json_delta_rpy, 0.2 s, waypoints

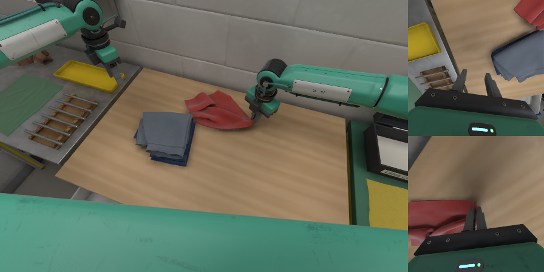R 597 -150 852, 0 1 -100, -72 -70 -1, 5. L 625 355 992, 0 0 -100, -65 -76 0, 44. Base. Head 5 57. Camera 126 7 1438, 54 5 -84, 9 -100 0

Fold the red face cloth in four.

{"right": {"position": {"x": -6.2, "y": -20.6, "z": -2.0}, "rotation": {"roll": -0.3, "pitch": 0.0, "yaw": 2.0}, "grip": 0.00}, "left": {"position": {"x": -0.3, "y": 0.2, "z": 0.0}, "rotation": {"roll": -0.1, "pitch": 0.0, "yaw": 0.2}, "grip": 0.39}, "base": {"forward": 0.6, "left": -0.1, "turn_left": 0.0}}
